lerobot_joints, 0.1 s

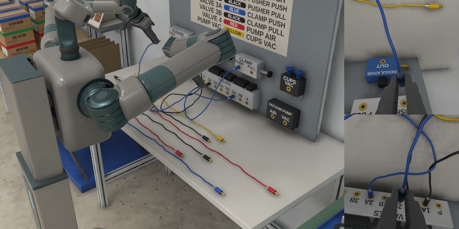R joints 106 3 -109 101 -114 72 -79, 649 106 127, 57 5 -82, -9 100 0, 13. L joints 128 73 -120 116 -106 70 -123, 629 479 223, 56 11 -82, -20 98 0, 13. Torso joints 691. Base. Camera -313 -1286 979, 43 74 -51, 85 -52 -3
{"right_j1.pos": 105.8, "right_j2.pos": 2.8, "right_j3.pos": -109.3, "right_j4.pos": 101.3, "right_j5.pos": -114.3, "right_j6.pos": 72.2, "right_j7.pos": -79.3, "right_grip.pos": 10, "left_j1.pos": 127.5, "left_j2.pos": 72.7, "left_j3.pos": -120.4, "left_j4.pos": 115.6, "left_j5.pos": -106.4, "left_j6.pos": 69.7, "left_j7.pos": -123.4, "left_grip.pos": 10, "t1.pos": 691.5, "forward.pos": 0.0, "left.pos": 0.0, "turn_left.pos": 0.0}

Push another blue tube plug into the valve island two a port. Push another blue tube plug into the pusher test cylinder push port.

{"right_j1.pos": 100.4, "right_j2.pos": 1.2, "right_j3.pos": -112.0, "right_j4.pos": 91.4, "right_j5.pos": -117.8, "right_j6.pos": 67.0, "right_j7.pos": -84.0, "right_grip.pos": 0, "left_j1.pos": 125.5, "left_j2.pos": 70.6, "left_j3.pos": -120.3, "left_j4.pos": 107.6, "left_j5.pos": -102.4, "left_j6.pos": 63.5, "left_j7.pos": -134.9, "left_grip.pos": 0, "t1.pos": 691.6, "forward.pos": 0.1, "left.pos": 0.1, "turn_left.pos": 0.0}
